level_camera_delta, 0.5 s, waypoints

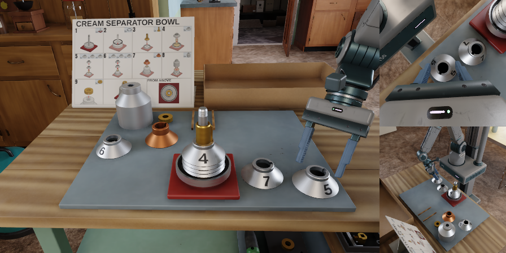R 244 331 420, -33 87 -38, -76 0 65, 63. Base. Camera 393, -1 50 87, 100 3 0

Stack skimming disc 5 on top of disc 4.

R500509500500500500500 B500500500
